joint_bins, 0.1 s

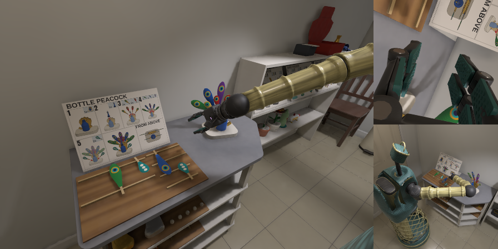R joints 112 55 48 121 36 35 -7, 770 -204 949, 68 29 -67, 66 16 73, 51. Torso joints 677. Base. Camera 204 158 1376, 74 -40 -54, -45 -89 4

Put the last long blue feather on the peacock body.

133 117 122 126 152 125 97 115 128 128 128 128
